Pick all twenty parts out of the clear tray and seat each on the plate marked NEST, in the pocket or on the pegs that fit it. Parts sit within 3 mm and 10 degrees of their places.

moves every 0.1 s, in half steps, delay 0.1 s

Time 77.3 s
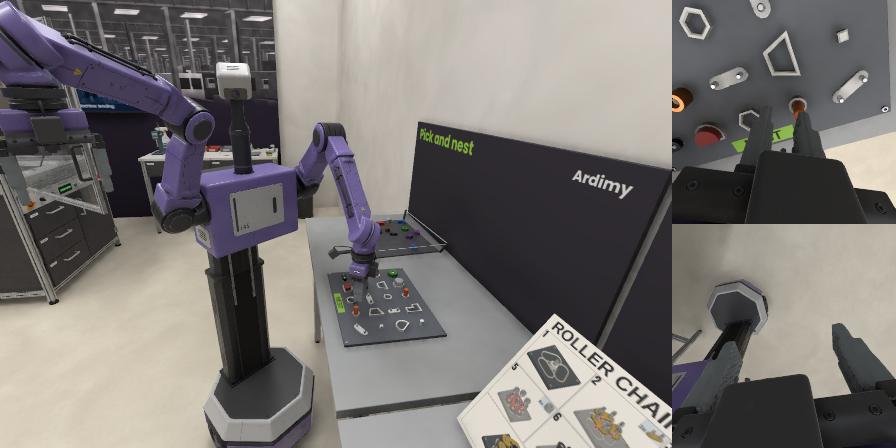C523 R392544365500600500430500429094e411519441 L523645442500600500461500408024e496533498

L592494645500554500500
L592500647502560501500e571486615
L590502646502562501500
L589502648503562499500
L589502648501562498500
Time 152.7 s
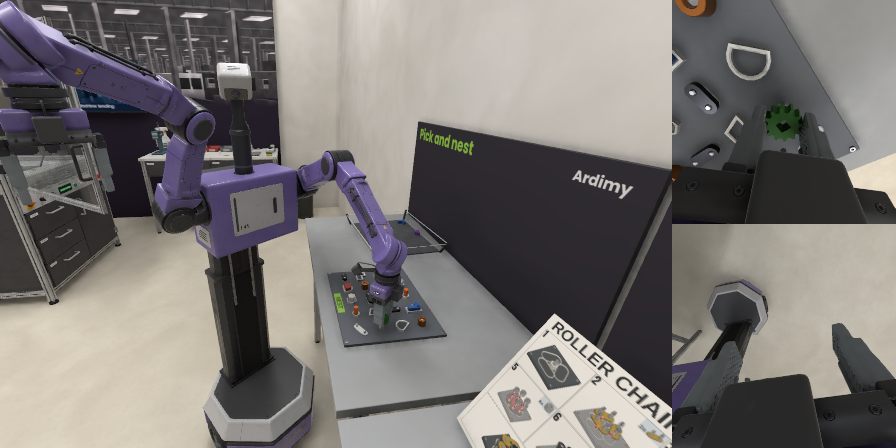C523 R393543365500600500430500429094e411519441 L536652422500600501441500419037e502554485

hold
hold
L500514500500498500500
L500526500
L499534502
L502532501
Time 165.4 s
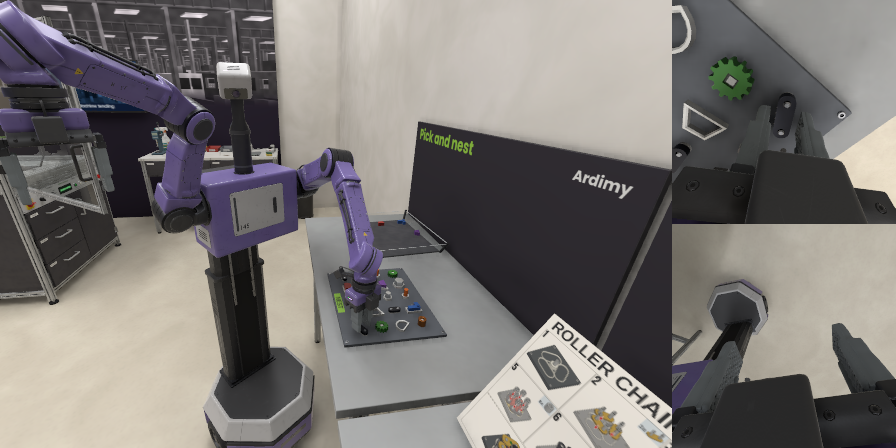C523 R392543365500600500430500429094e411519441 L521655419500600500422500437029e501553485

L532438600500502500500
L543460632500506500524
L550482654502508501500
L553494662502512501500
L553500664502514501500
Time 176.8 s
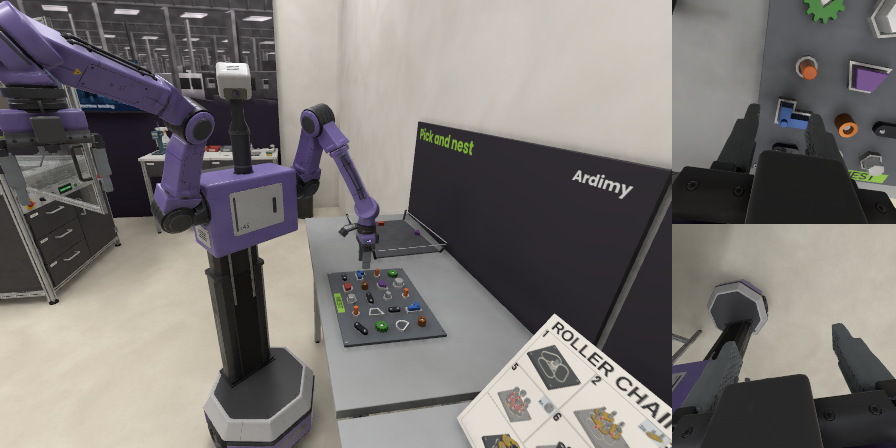C523 R392544365500600500430500429094e411519441 L530647496500600500516500401048e486522508

L592494647
L587500653
L579502657
L571500660e561510570
L565500664e556514573
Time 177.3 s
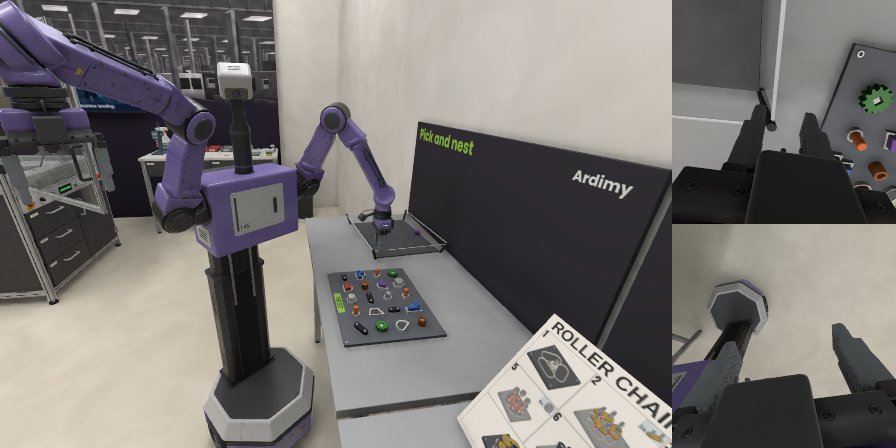C523 R393543366500600500430500429094e411519441 L548645525499600499516499401037e499521523

L560500669e549516579
L552502670
L545502674
L536502674503498499500
L529502676e533528575
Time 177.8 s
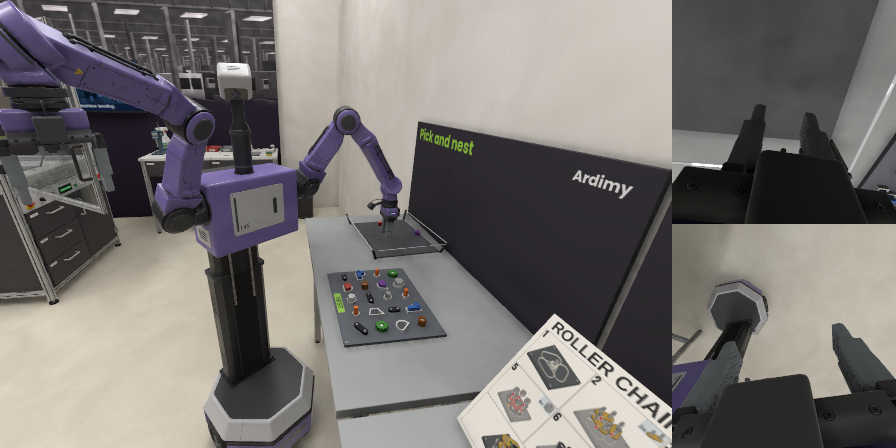C523 R393543366500600500430500429094e411519441 L559645558499600499516499401037e510524541

L520502677e536534557
L514502677e542540542
L507502678e544546541
L500504672e540550552
L494510665e538554557
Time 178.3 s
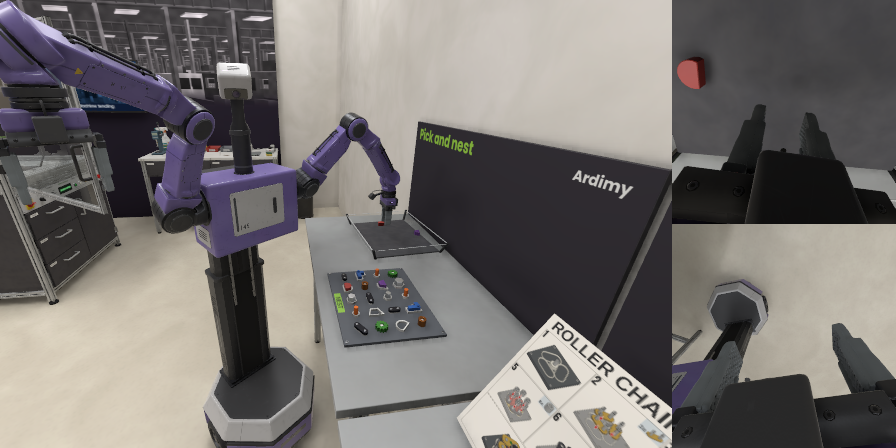C523 R392543365500600500430500429094e411519441 L563646593499600499517499401037e517531554

L491516640e529552558
L491518608
L493516568
L497508535
hold
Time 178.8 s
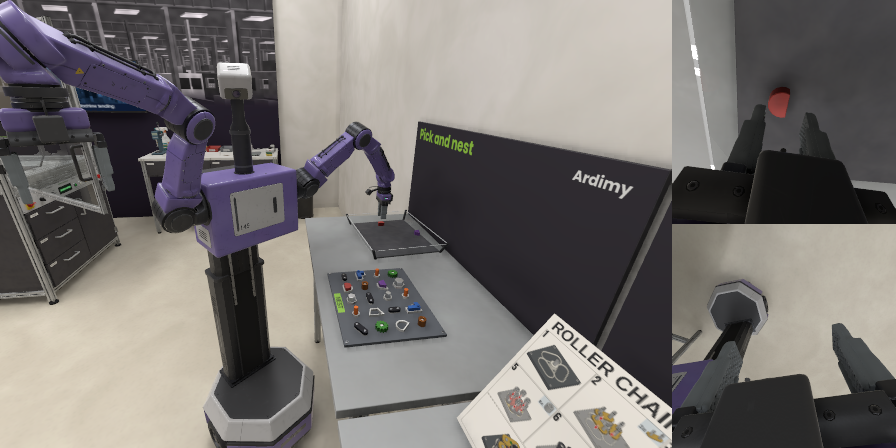C523 R393543366500600500430500429094e411519441 L561649617499600499517499401037e523540565

hold
hold
hold
L500512500501496498500
L500526500500494500500
L500540500
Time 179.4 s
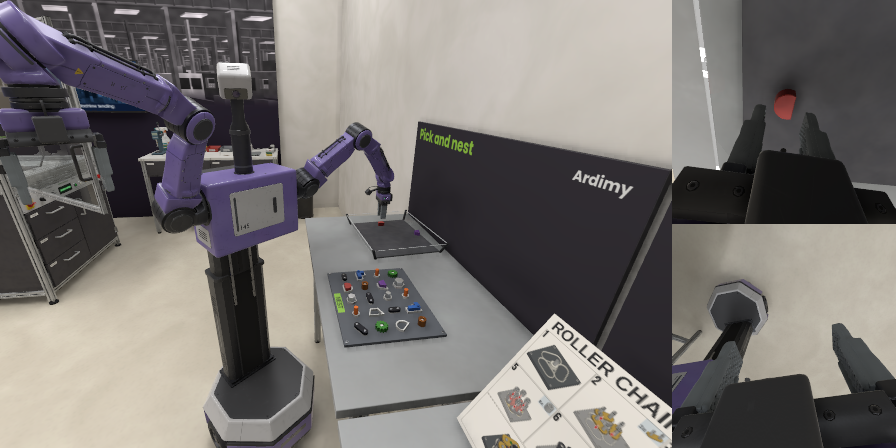C523 R392543366500600500430500429094e411519441 L561649618500600500517500402037e523541566

L499544502
L500540500
L499530502
L500518500
hold
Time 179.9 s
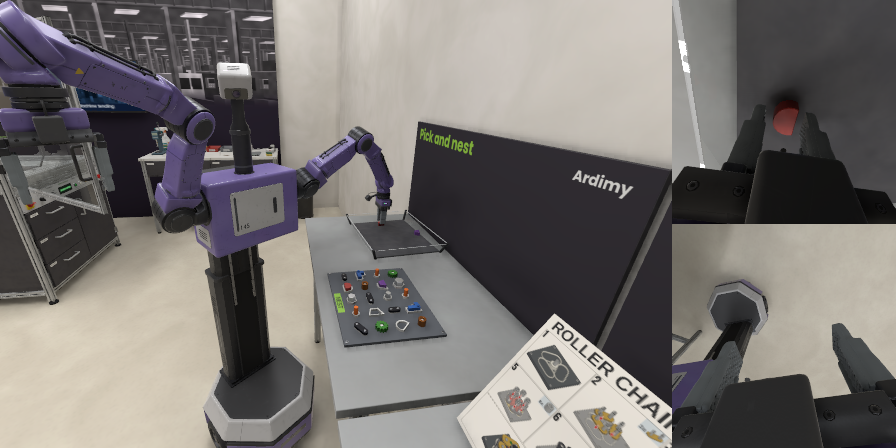C523 R393543366500600500430500429094e411519441 L561657618499600500520500402037e525546568

hold
L500500500501500498463
hold
hold
hold
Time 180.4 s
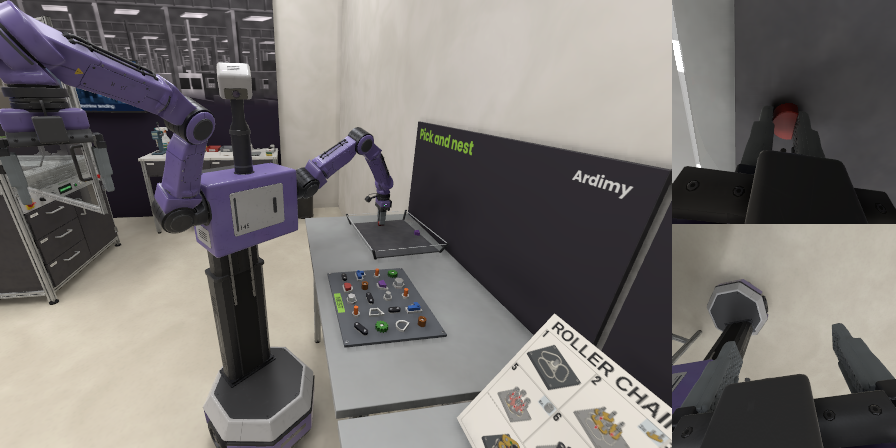C523 R392543366500600500430500429094e411519441 L561658618500600500520500402023e525546569

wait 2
L500478500
L500456496
L499428474
L496414443500498500500
L495428397499496502500
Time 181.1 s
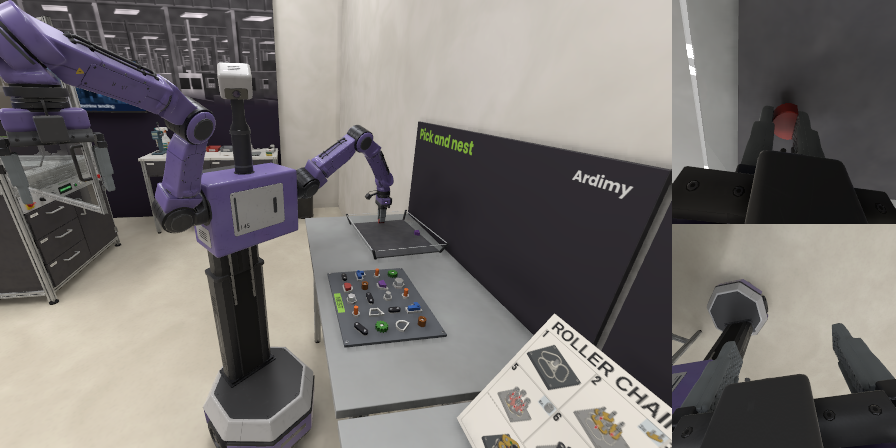C523 R393543366500600500430500429094e411519441 L561653618500600500520500402022e524543566

L492452360499492502500
L491480334499488502500
L492494326499484502500e477462382
L491500323499480502500e476472379
L491502323499478502500e469480381
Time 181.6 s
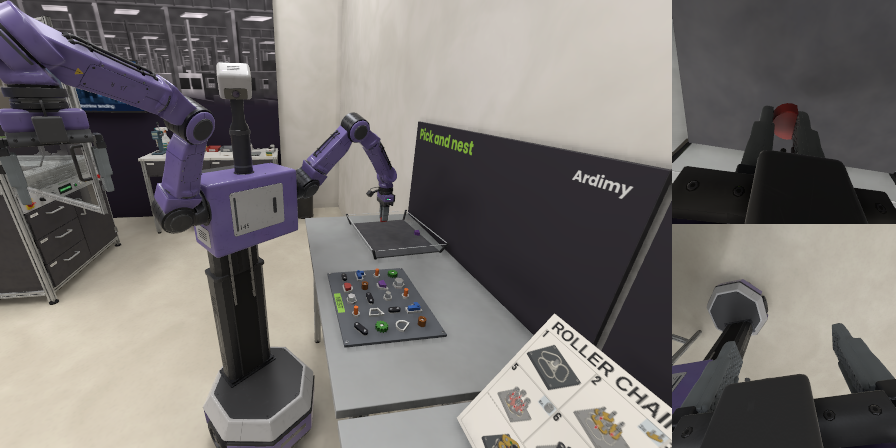C523 R392543365500600500430500429094e411519441 L560643591501600501526501403022e518530547

L490502320497478501500e463486385
L490502320497478501500
L490500320497478501500
L489500322497478501500
L491500323497478501500
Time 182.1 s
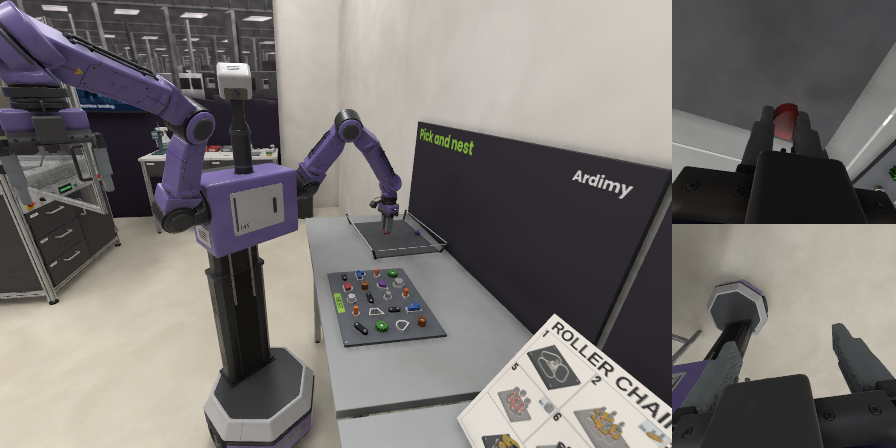C523 R392543365500600500430500429094e411519441 L558643556500600501540501408022e510528523

L491502323498478499500
L492502321500478500500e440520406
L490502320499478502500e444520423
L490502320499478502500e457512451
L490502320497478501500e474502479
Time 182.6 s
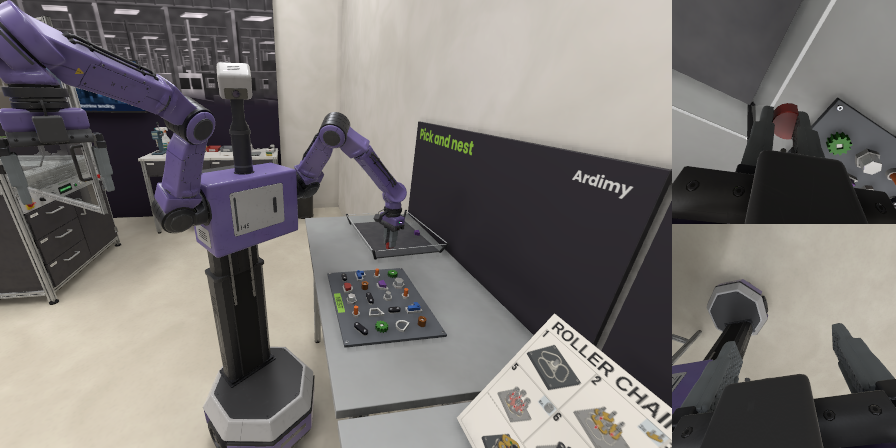C523 R392543366500600500430500429094e411519441 L557643520500600501554501416022e498530503

L492500321498478499500e487502489
L492500319498478499500e498508489
L492498319498478499500e509514486
L493500317497476501500e517524483
L492498319497476501500e523534474
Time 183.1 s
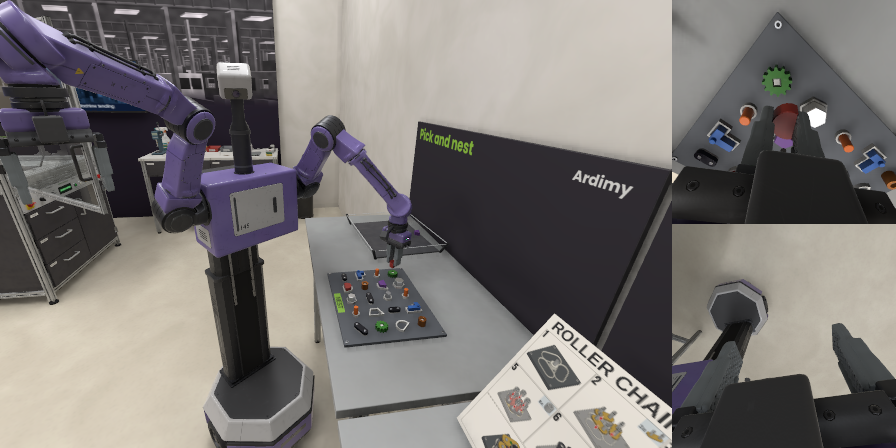C523 R392543366500600500430500429094e411519441 L555643484500600502566501425022e494532499

L492500321498478499500e525546469
L492500321498480499500e529556464
L493506324496480499500e532570456
L492516332496484499500e537584454
L494530348498488499500e534598451
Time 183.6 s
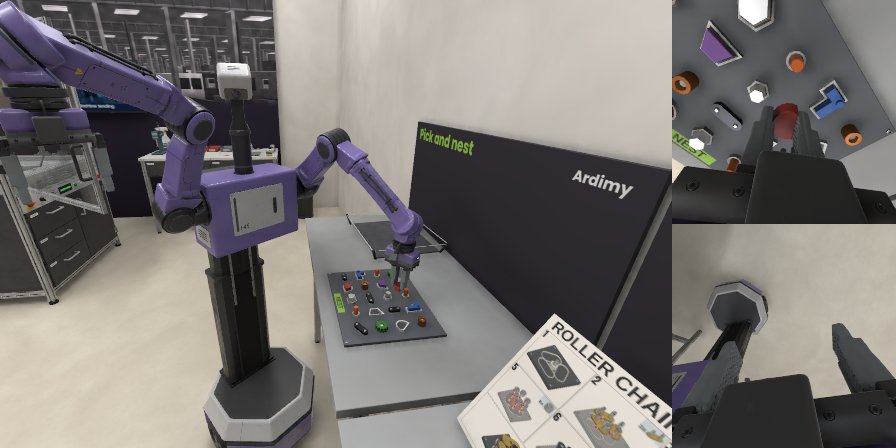C523 R392543366500600500430500429094e411519441 L553643448500600501577501436022e499541492

L495538380
L498536416498496499500
L498526454
hold
hold
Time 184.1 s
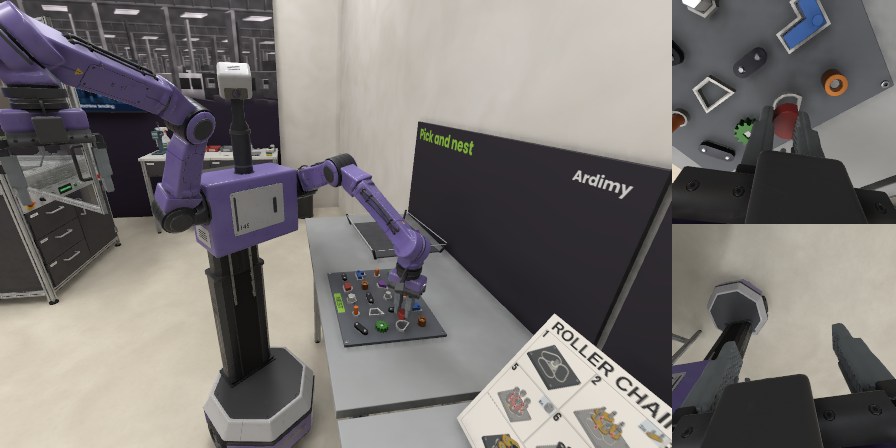C523 R393543365500600500430500429094e411519441 L552650425500600501580501440022e504558484

hold
hold
hold
L503514499500502500500
L503526499
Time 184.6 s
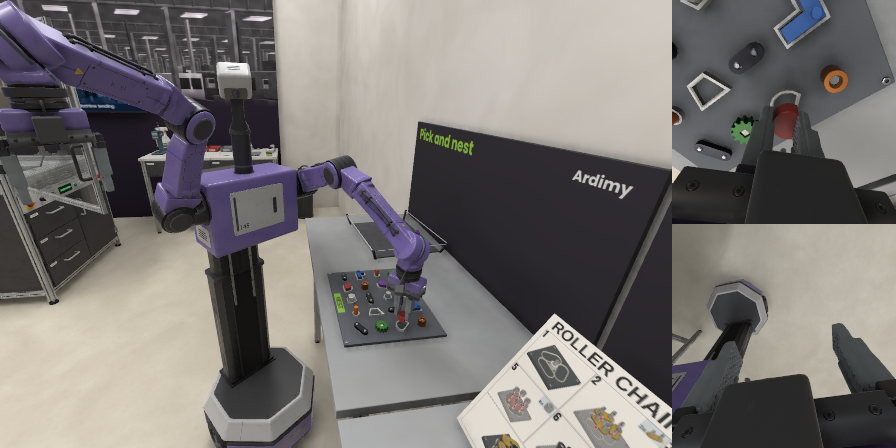C523 R392543365500600500430500429094e411519441 L552650424500600500580500440022e504559484

L502536501
L502534501500502500500
L500530500
L500522500
L500516500
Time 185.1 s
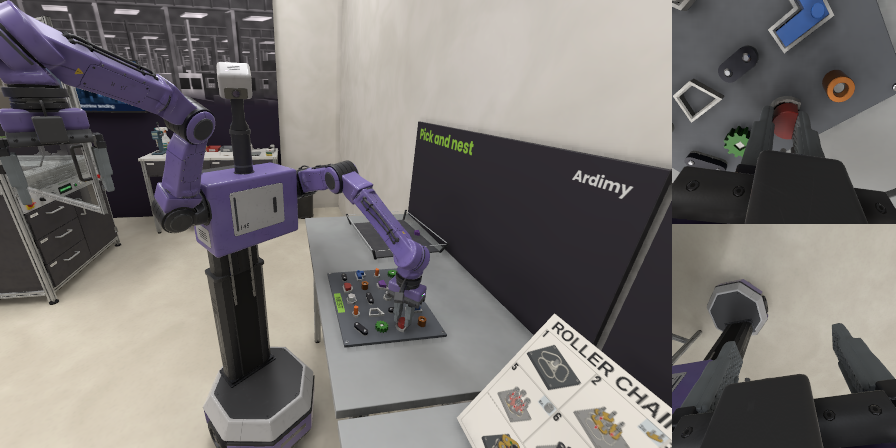C523 R392543366500600500430500429094e411519441 L552656424500600501579500439023e505563483

hold
hold
hold
hold
hold
L502504501500500500511
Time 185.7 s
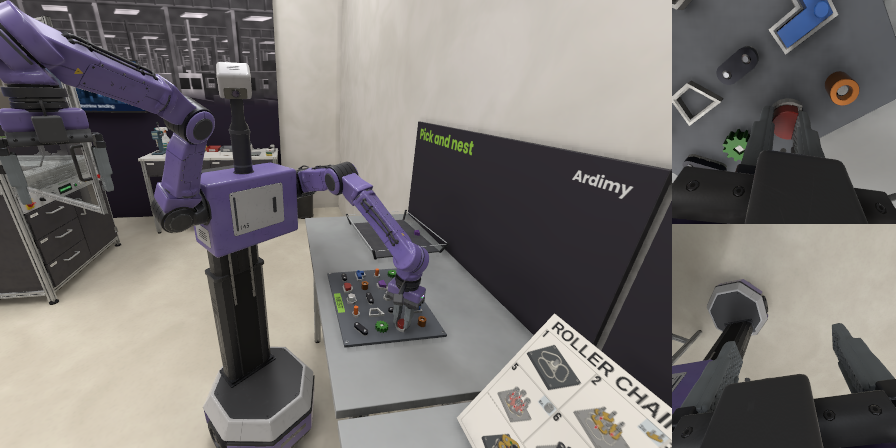C523 R392543366500600500430500429094e411519441 L552657424500600500579500439022e506564483

hold
L500502500
hold
L500488500
L500468500
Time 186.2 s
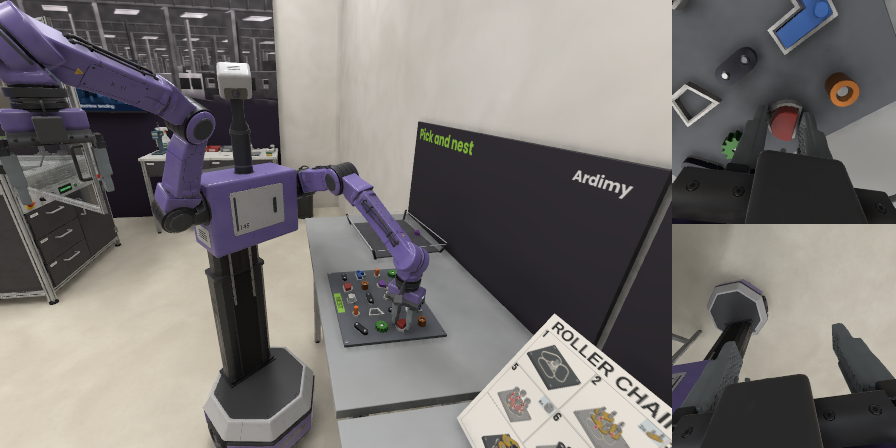C523 R392543366500600500430500429094e411519441 L552658424500600500579500439033e506564483

L506446517
L515430551
L528436594500496500500
L539454633500492500500
L547478657500488500492
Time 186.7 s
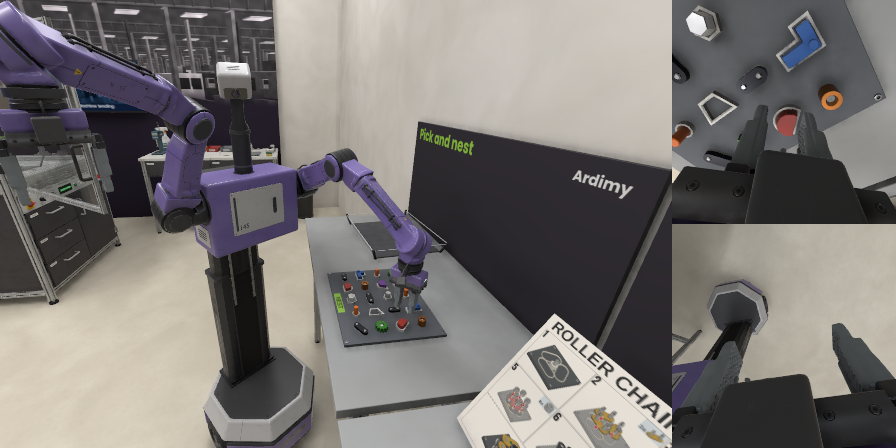C523 R392544365500600500430500429094e411519441 L555647433500600500580500440033e505554486

L551492669500484500500
L552500672502482501500
L552500672502480501500
L550500671502478501500
L550500671502478501500
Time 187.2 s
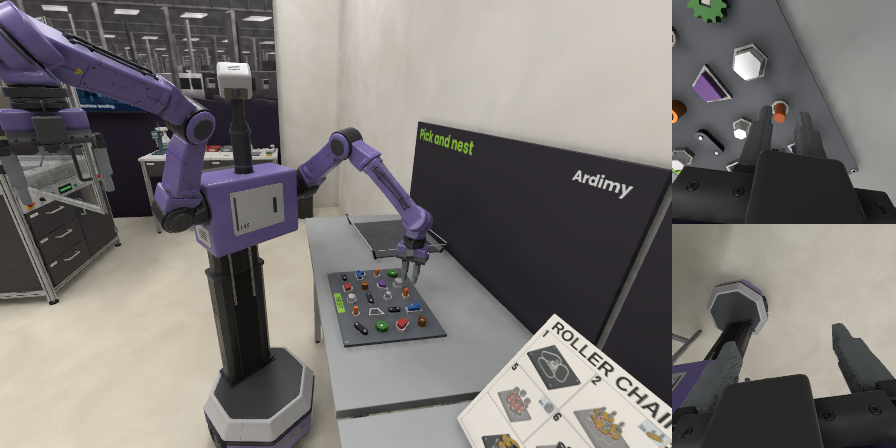C523 R392543365500600500430500429094e411519441 L565646466500600500586500449025e509540500

L550500671500478500500
L552500670500480500500
L552502670502480501500
L551502669502480501500
L550500671502480501500
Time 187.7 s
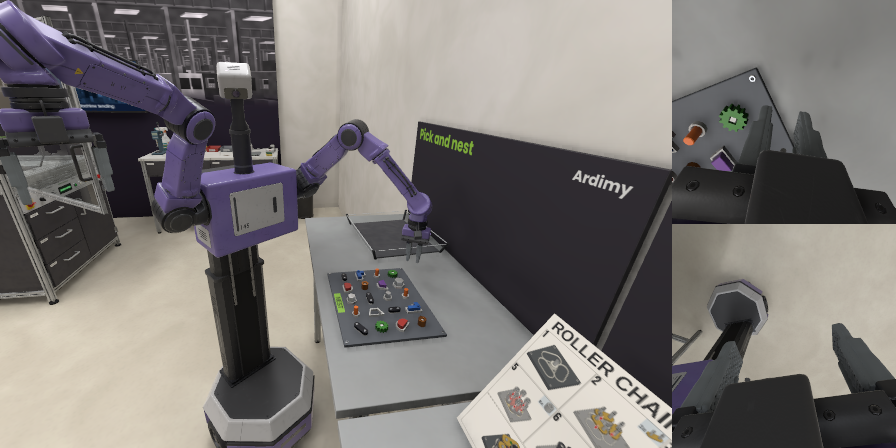C523 R392543366500600500430500429094e411519441 L576646501500600499593500463025e515534516

L550500671502480501500
L552500672500480500500
L552500670500478500500
L552500670501478498500
L551500669503478499500
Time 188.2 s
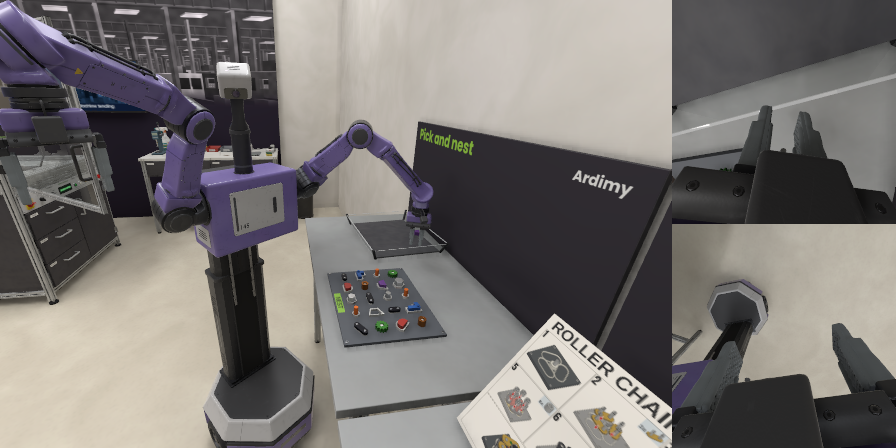C523 R392543366500600500430500429094e411519441 L587645536499600499597500476025e522535533

L552500670503480499500
L551502669502480501500
L550506665500484500500
L548512660501486498500e526566587
L542516636e522566577
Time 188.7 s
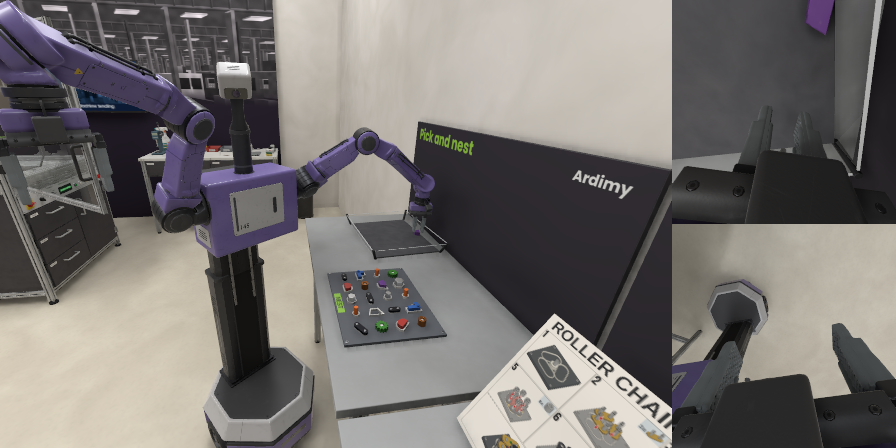C523 R392543366500600500430500429094e411519441 L597646570499600499599501490025e529544550

L531518604503494499500
L520514565
L511508532
hold
hold
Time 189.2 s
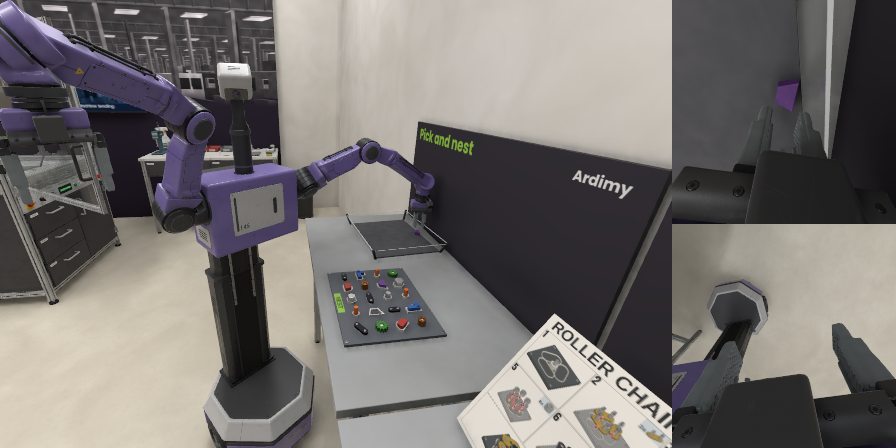C523 R393543366500600500430500429094e411519441 L602649587500600500600500493025e533555561

L500500500
hold
L500502500
L500512500
L500524500500498500500
L500536500
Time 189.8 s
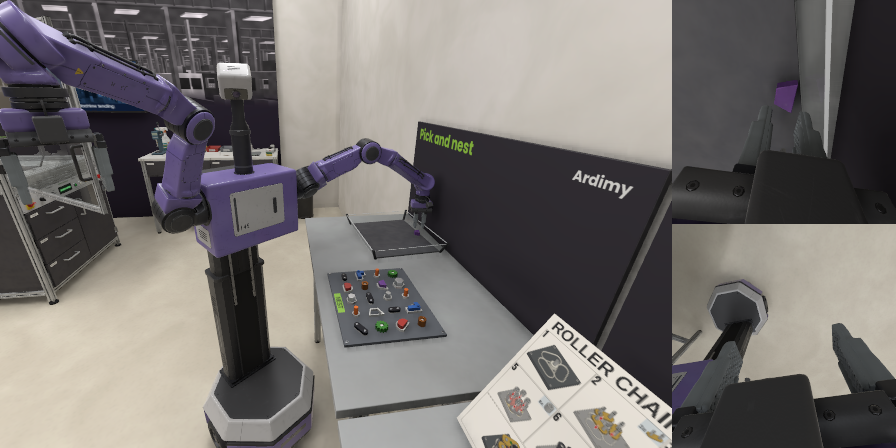C523 R392543366500600500430500429094e411519441 L602650587500600500600500493025e533555562

L500542500
L500538500
L500530500
hold
L498508499
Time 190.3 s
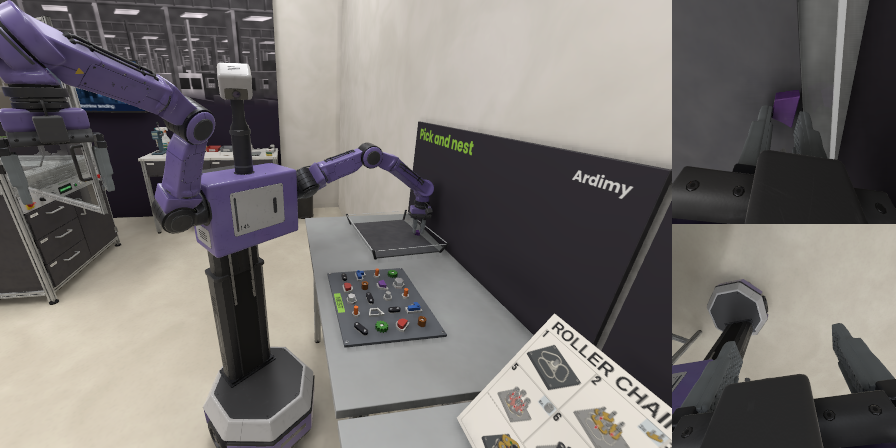C523 R393543366500600500430500429094e411519441 L602657587500600500600500494025e535559562

hold
L498500499500500500475
hold
hold
hold
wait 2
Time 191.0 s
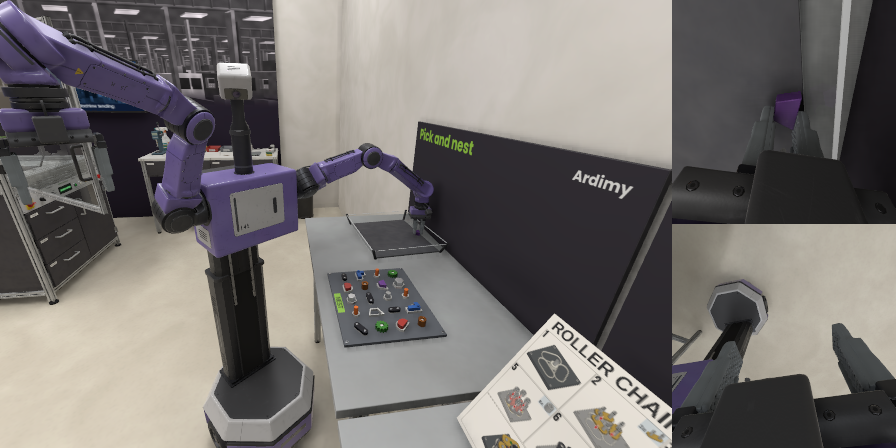C523 R392543366500600500430500429094e411519441 L602658587500600500600500494021e535560562

L500480500
L500458496
L490428475
L475414448500502500500
L455426406500510500500
L437452373500518500500
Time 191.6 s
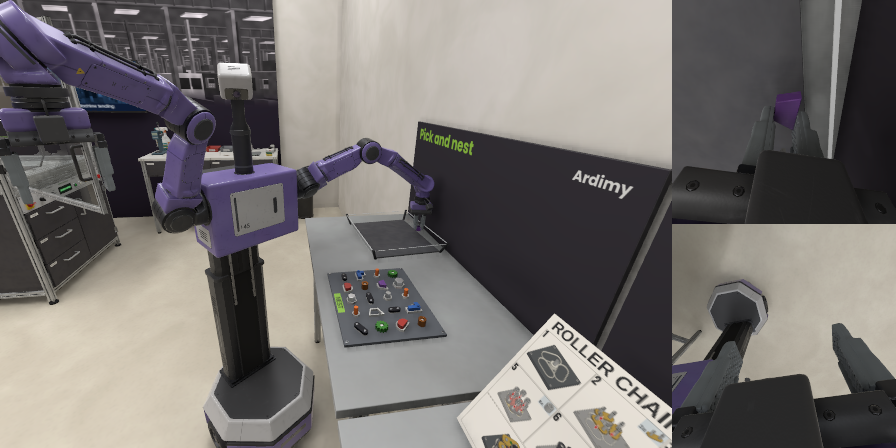C523 R393543366500600500430500429094e411519441 L601649584500600500600500494021e532552560

L426478352499530502500
L424492342499540502500
L422498339499546502500e455440438
L422500339499548502500
L422500339499548502500
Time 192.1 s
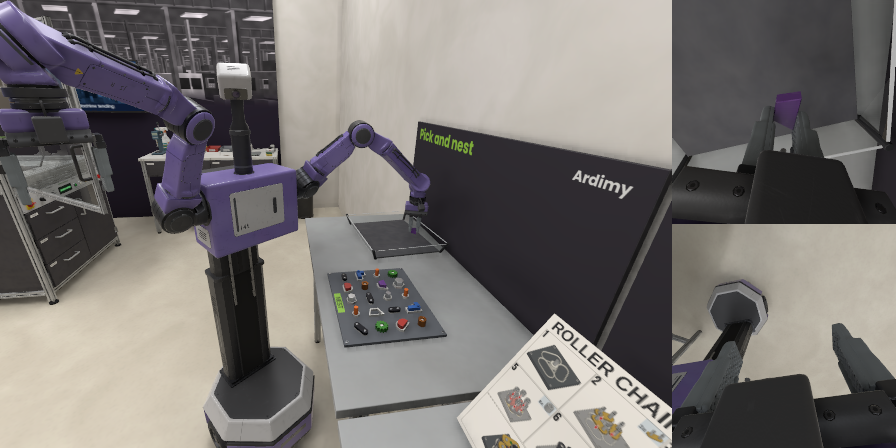C523 R392543365500600500430500429094e411519441 L588643556501600500597499474021e523535545

L421500339499550502500
L421500339499550502500
L422500339499550502500
L422500339499548502500
L422502339499548502500
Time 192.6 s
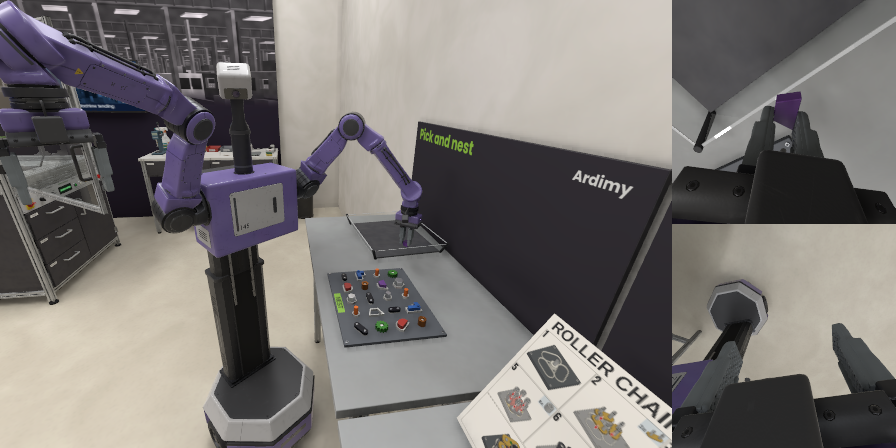C523 R392543365500600500430500429094e411519441 L572643524500600501582500443021e514528532

L422502339498548499500e465492440
L423502338498550499500e469498441
L423500338497550501500
L423500338499550502500
L423500338499550502500
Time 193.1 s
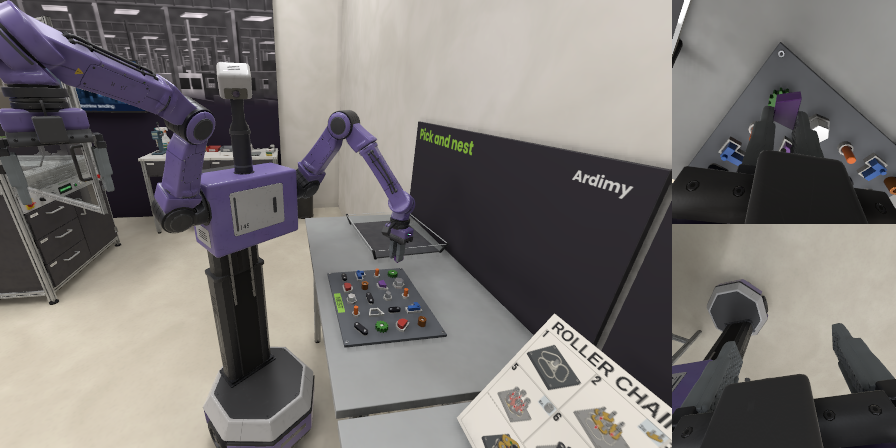C523 R392543366500600500430500429094e411519441 L557643492501600501559500419021e506526519

L421500339499548502500
L421502337497548501500
L422506339497544501500
L426518347497538501500
L433532363497528501500
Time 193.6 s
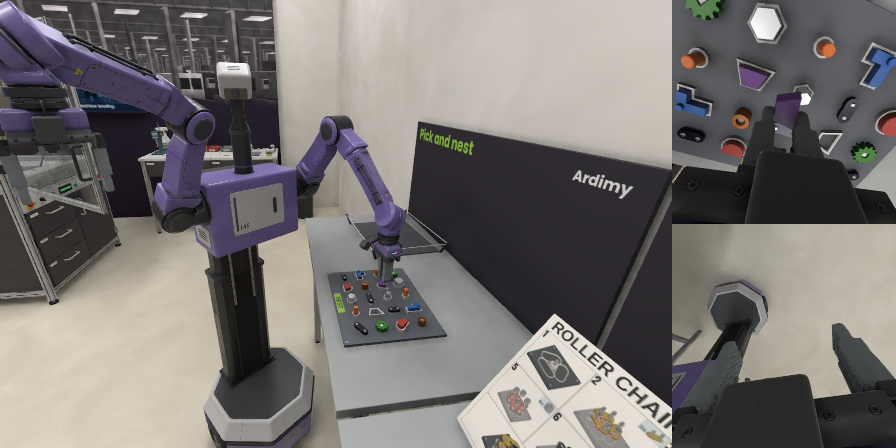C523 R392543365500600500430500429094e411519441 L541643460500600501528501404021e500530504

L447538392
L463538424498508499500
L480526458
L490514481
hold
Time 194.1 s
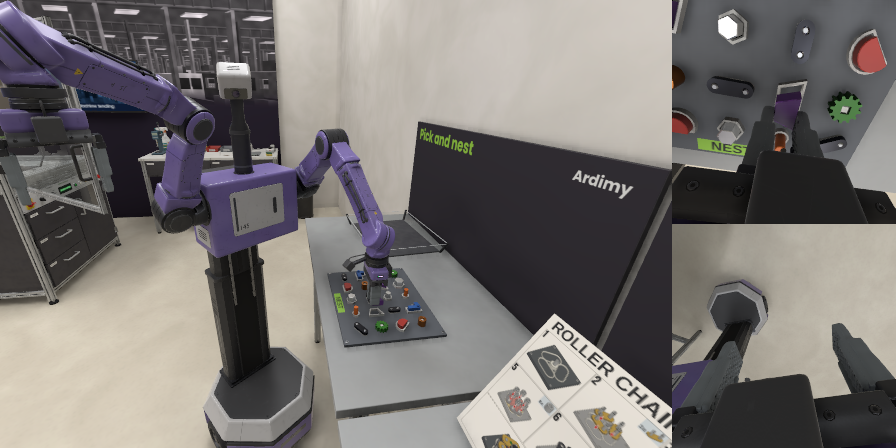C523 R392543365500600500430500429094e411519441 L531649438500600501516500401021e497539492

hold
hold
hold
L500514500
L502526501
L502534501
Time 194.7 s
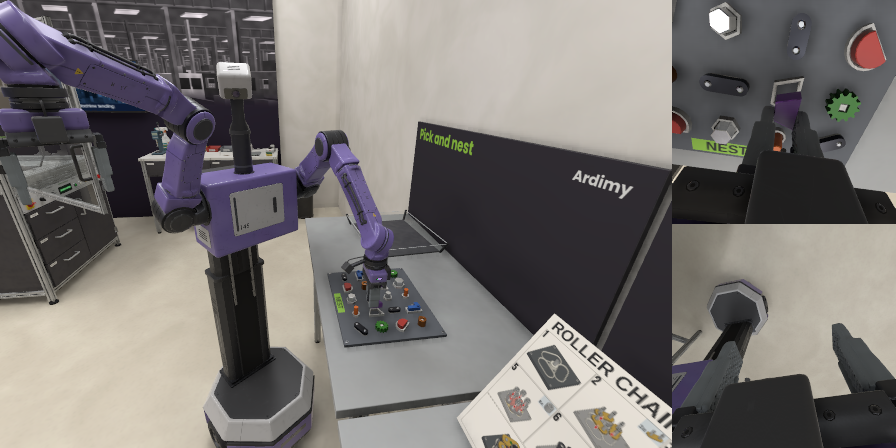C523 R392543365500600500430500429094e411519441 L531650438500600500516500401021e497540492

L502534501
L500528500
L500524500
hold
hold
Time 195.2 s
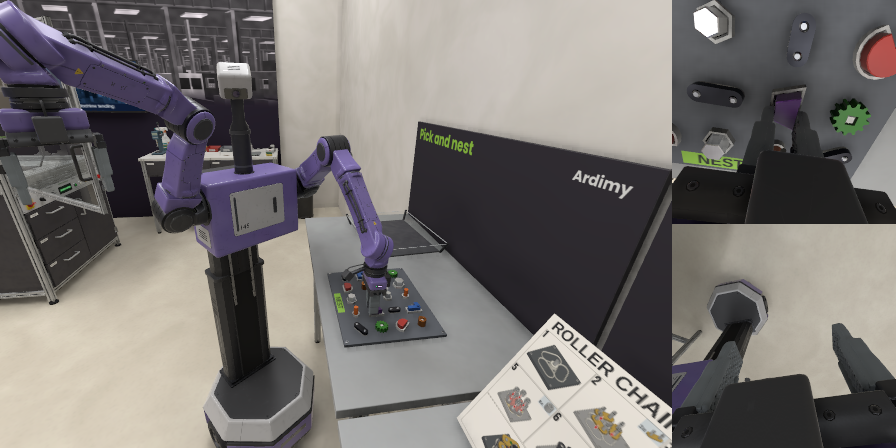C523 R392543365500600500430500429094e411519441 L531657438500600500516500401021e499544489

hold
hold
L500502500499500502511
hold
hold
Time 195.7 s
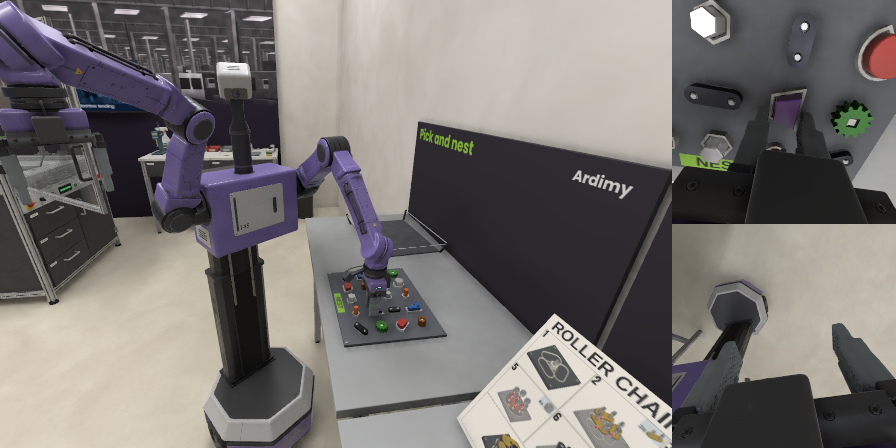C523 R392543366500600500430500429094e411519441 L531658438500600500516500401032e499544489

hold
L499496502
L499482502
L500460500
L500424500501500503500
